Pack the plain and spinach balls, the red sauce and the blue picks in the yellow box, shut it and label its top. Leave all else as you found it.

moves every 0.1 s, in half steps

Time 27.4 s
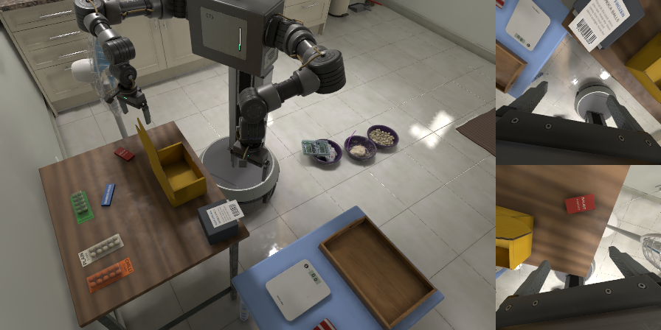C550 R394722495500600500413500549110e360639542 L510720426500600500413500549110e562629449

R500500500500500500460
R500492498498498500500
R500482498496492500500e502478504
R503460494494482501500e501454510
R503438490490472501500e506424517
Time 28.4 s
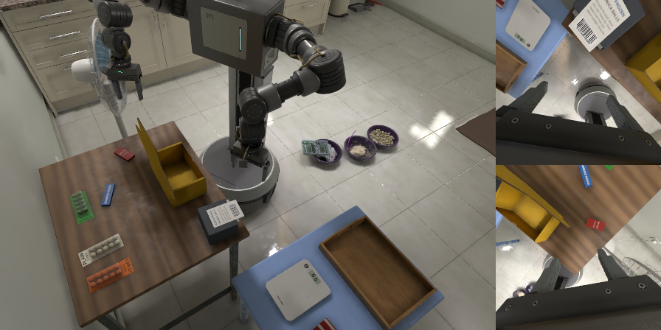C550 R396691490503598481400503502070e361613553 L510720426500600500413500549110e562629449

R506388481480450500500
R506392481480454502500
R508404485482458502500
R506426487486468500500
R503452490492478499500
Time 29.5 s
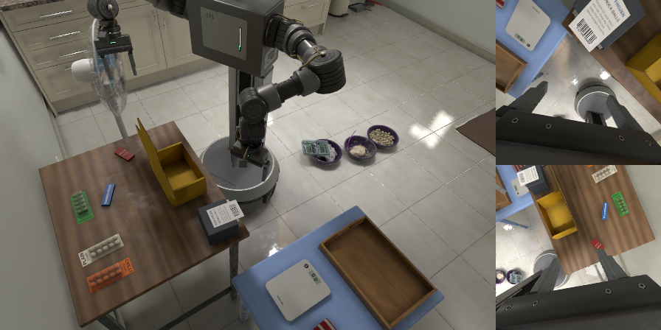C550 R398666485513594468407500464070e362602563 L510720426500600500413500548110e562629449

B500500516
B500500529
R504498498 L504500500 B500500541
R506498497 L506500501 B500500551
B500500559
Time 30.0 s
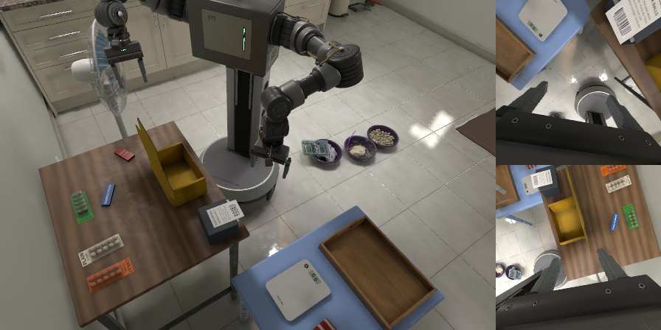C550 R412666473517594470412500452070e365602548 L531720429500600500407500537110e577629457

L504500500 B500500566
B500500573
R502500500 B500500579
B500500582
B500500584
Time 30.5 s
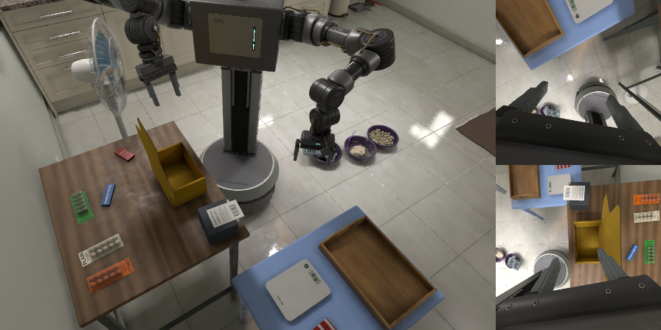C550 R446666454524594476428500431070e380602515 L572720444500600500401500511110e608629482

B500500584
L500498502 B500500584
B500500579
B500500575
B500500569
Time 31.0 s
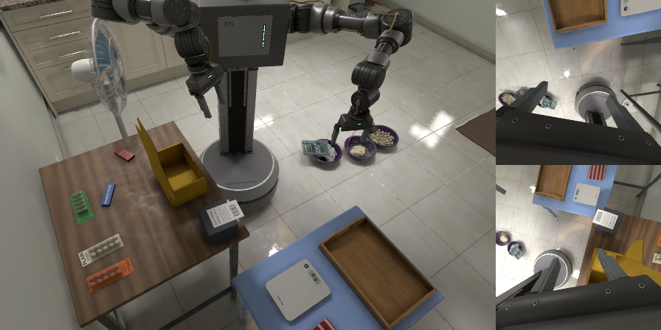C550 R485666445530594483451500413070e405602484 L609720471500600500402500482110e633629518

B500500561
L498500500 B500500551
R496500500 B500500542
R494500499 L496498498 B500500532
B500500520
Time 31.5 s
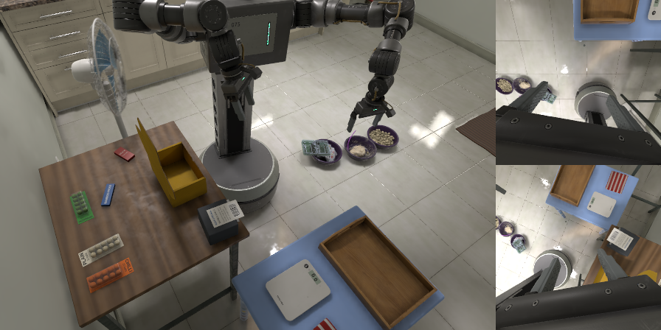C550 R507666445532594488465500406070e424602470 L626720489500600500406500467110e643629543

B501500509
R496500500 L496500498 B506500501
R496500500 B516500499
B529500499
B540500500
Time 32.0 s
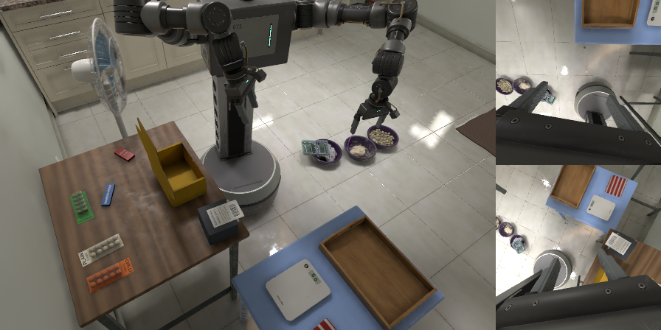C550 R510665439532594488465500406070e427602463 L628719483500600500406500466110e646629539

B551500500
B559500500
B565500499
B567500499
B570500499
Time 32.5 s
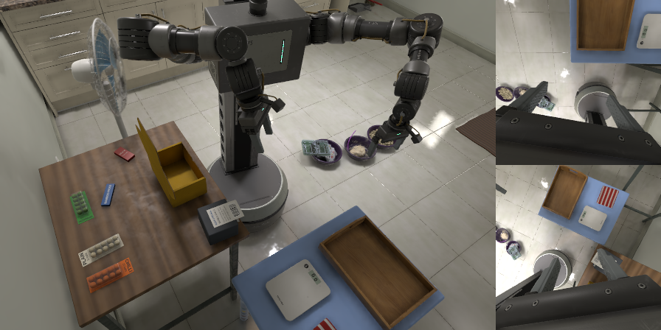C550 R521666408532594488465500406070e437602435 L639720453500600500406500466110e656629510

B569500500
B566500500
B559500500
B551500500
B543500500
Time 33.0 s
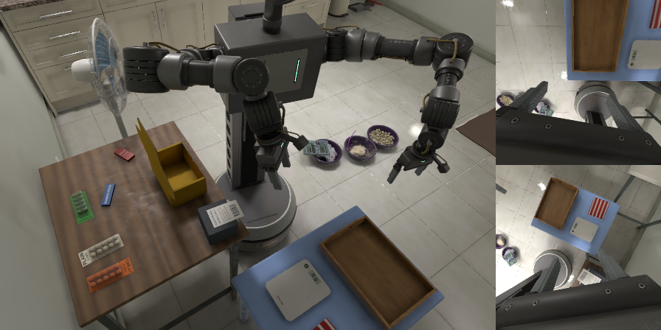C550 R531666379532594489465501406070e448602405 L650720423500600500406500466110e666629480

B532500500
B519500500
B507500499
B501500495
B501500488
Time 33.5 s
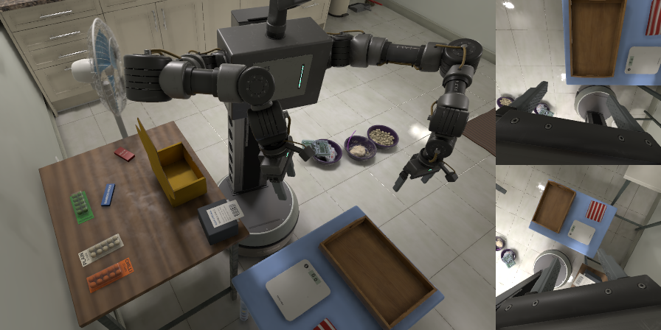C550 R533666372532594488465500406070e451602397 L652720417500600500406500467110e669629471

B503500479
L499502494 B505500471
R497504492 B506500463
B507500456
L498498502 B508500448
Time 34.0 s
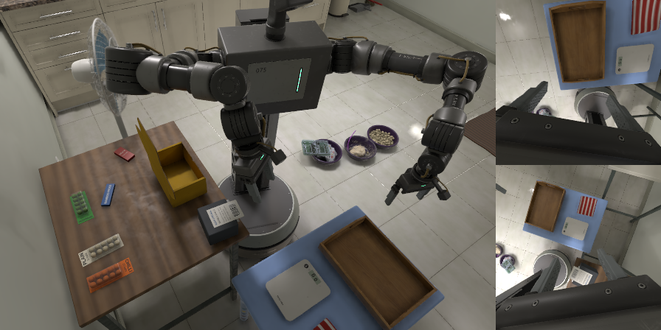C550 R516666369530594484453500411070e439602403 L639720398500600500402500479110e664629453

B509499442
L498498498 B510499436
R498502498500502500500 L498500496 B511499431
B512499427
B513499422
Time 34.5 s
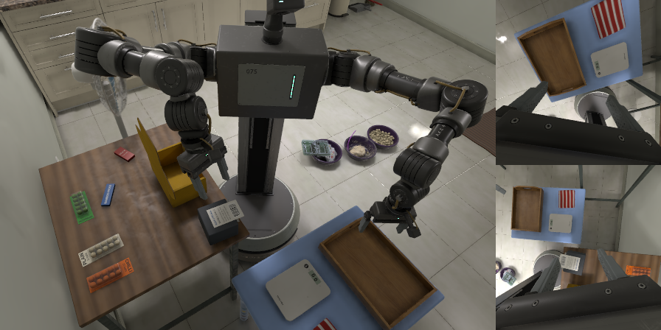C550 R482666370525594477433500426070e417602420 L609720369500600500400500503110e647629417

L498498502 B513499418
B513499415
R498500502 B514499414
B514499412
B514499411
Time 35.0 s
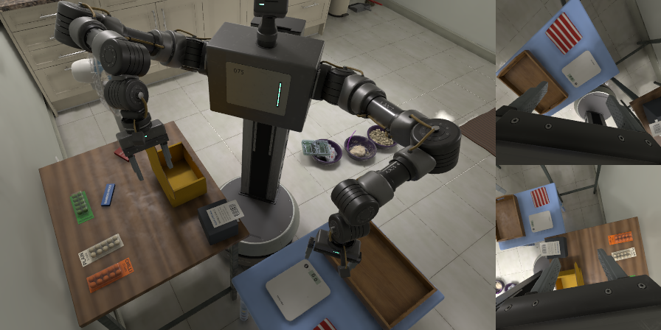C550 R442666383517594471414500449070e395602449 L562720343500600500406500533110e614629378

B514499411
B514499412
R498500502 B514499414
B513499416
B513499420
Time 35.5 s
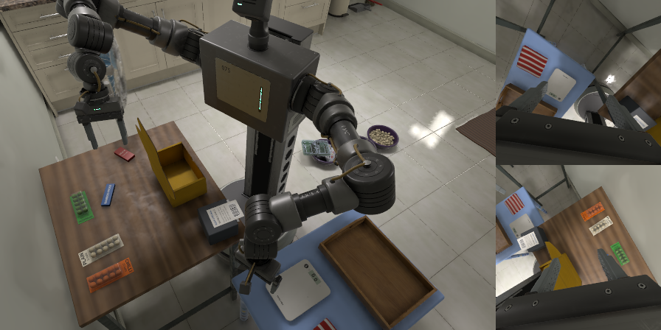C550 R407666407508594467402500478070e383602485 L510720332500600500420500560110e569629349

B512499423
R502498500 B512499427
B511499432
B510499440
L502500500 B509499446
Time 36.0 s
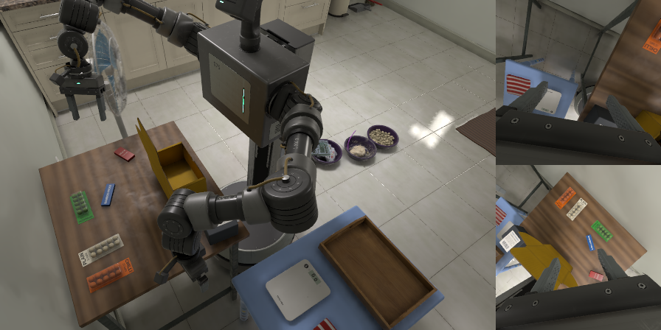C550 R385666432499594466400500502070e381602516 L467720335500600500437500578110e527629337

B508499453
R504498498 L504500500 B506499459
B505499466
B504499474
L502498498 B503499482
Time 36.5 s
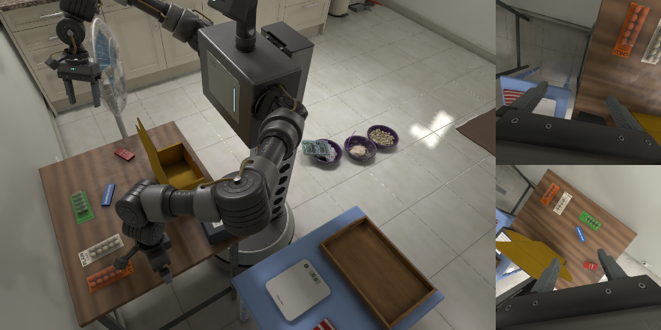C550 R377666448495594466401500515070e383602532 L446720341500600500447500585110e504629335

R502500496500498500500 L504500496 B501499490
hold
hold
hold
hold
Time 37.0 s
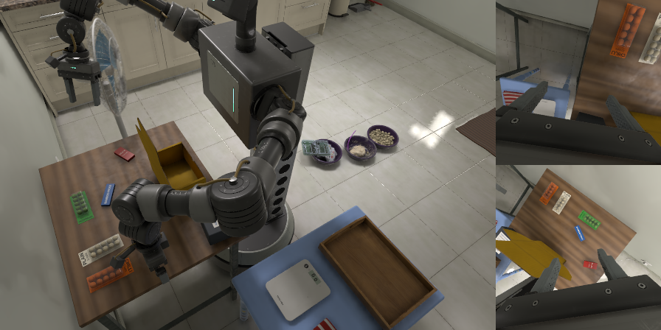C550 R377666448495594466401500515070e384602534 L445720341500600500448500586110e502629335

hold
R496510496500498500500 L489504507500500502460 B500500500
R493524491500494502500 L474510515
R484548482502488502500 L448520528498498504500
R475568473502482504500 L423528542495498506500
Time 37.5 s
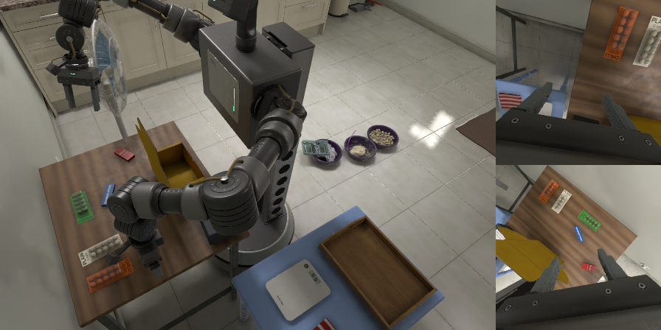C550 R375672446496594467400499510070e383605532 L438722345498600499447500585087e497631337

R466590464504476504500 L401534553493498509500
R462602459503472506500 L393538560493498511500e406522546
R463608458503470506500e482554446 L390540562493496511500
R463606458501470506500e484556444 L390540562493496511500
R463606458501472506500e489556440 L390538562493496511500
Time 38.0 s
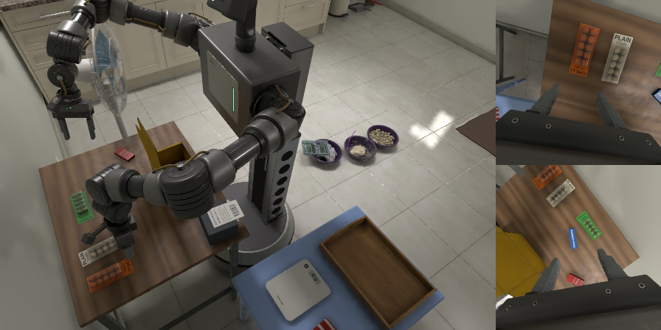C550 R366697436499595469401495486070e378618520 L412732360490599493445500584070e475637348

R463606458503472506500 L391538560493498511500
R463608458503470506500 L397536557495498509500
R463606458503470506500 L410532550495498509500
R463608456501470508500 L433524537495498507500
R463604456501472508500 L457514523
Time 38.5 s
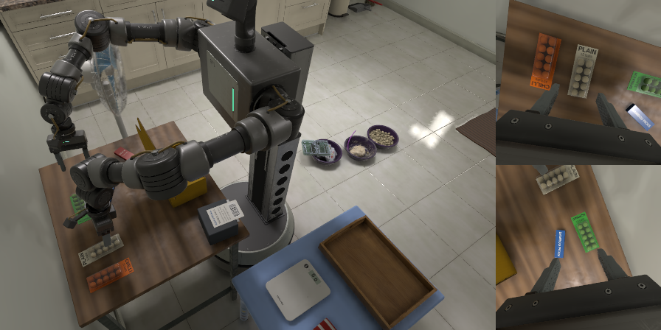C550 R356724426502596472408490461070e377634503 L391740372484598488444500583070e457646365

R468596460501474506500 L481506510
R472582465501478506500 L494502503500500502500
R479560475501484506500
R486536484502490504500 L502498500
R493514493500496502500
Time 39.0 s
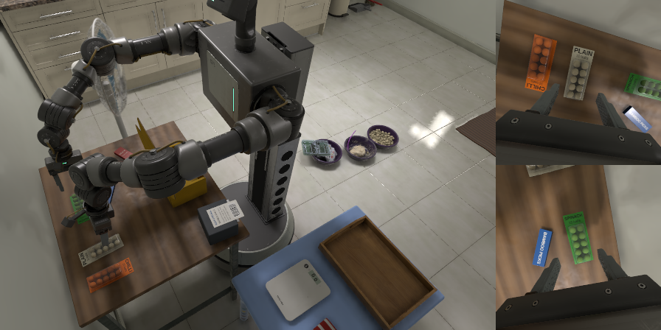C550 R351739419503596474416488448070e382648488 L389741373483598488444500583070e455647367

R498504498
hold
hold
hold
R499510494 L498510496
R499524488500498500500 L497524494
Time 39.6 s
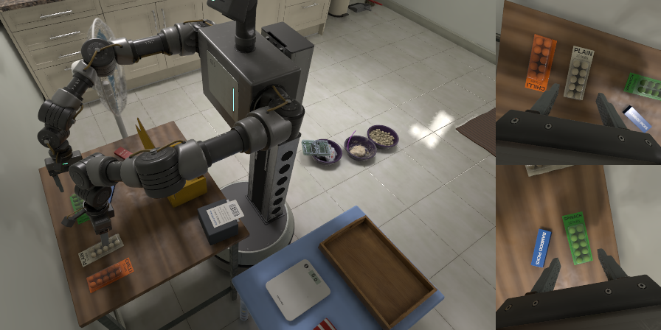C550 R351740419502596473416488448070e382649487 L389741373483598488444500583070e455648367

R502548482 L493550491500498500500
R500562478500498500497 L489568489500498500497
R500570478 L489574487
R502564480500500500497 L489564491
R504550486 L493546493500500500497
